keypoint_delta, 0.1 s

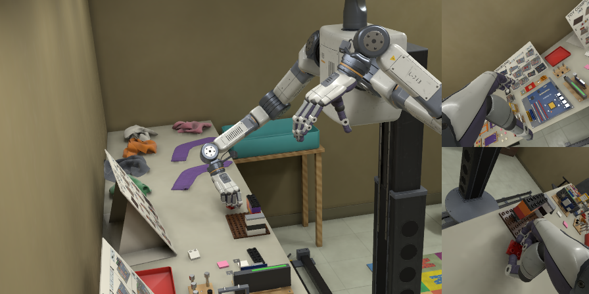R -23 930 1906, 0 100 1, 58 1 -81, 15, tips 17 25 107, 17 67 108, 7 44 67, -10 41 60, -21 40 55. L 203 411 1206, 0 100 0, 99 0 17, 96, tips 15 12 123, 21 -106 124, 4 -106 125, -13 -107 122, -28 -104 102. Base. Camera 948, -2 34 94, 100 7 0

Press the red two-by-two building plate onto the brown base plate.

R481492461511500489491500510t500508497i502490496m500500497r500501497l500501498 L500500500 B500500500
